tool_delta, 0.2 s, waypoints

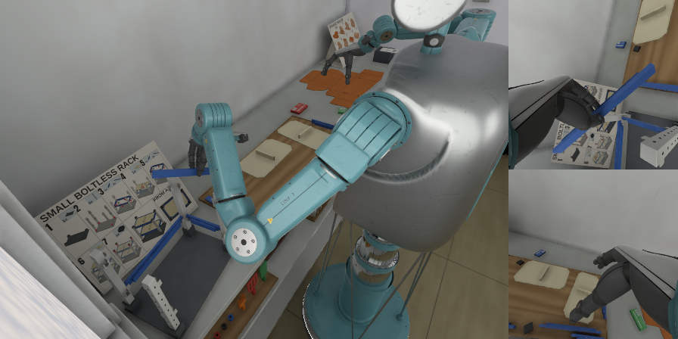R 288 480 1088, -33 92 -23, -61 -2 79, 96, tips 15 -12 123, 21 106 124, 4 106 125. L -194 530 628, -26 94 -22, 43 -9 -90, 10, tips 15 -33 125, 21 -59 126, 4 -58 126. Base. Camera 835, -4 65 76, 100 6 0

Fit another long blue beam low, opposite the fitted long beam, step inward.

R500500500t500500500 L470525515501504482490t501489497i500506498m500505498 B500500500
